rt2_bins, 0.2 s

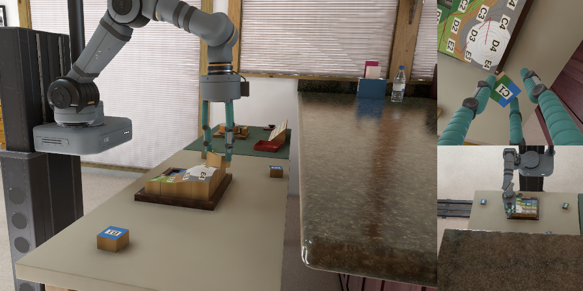R 558 -137 146, 7 -1 -100, 38 92 2, 52. Base. Camera 726 -951 361, -21 95 -23, 97 22 4

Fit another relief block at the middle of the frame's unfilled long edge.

0 99 143 128 128 137 197 230 128 128 128
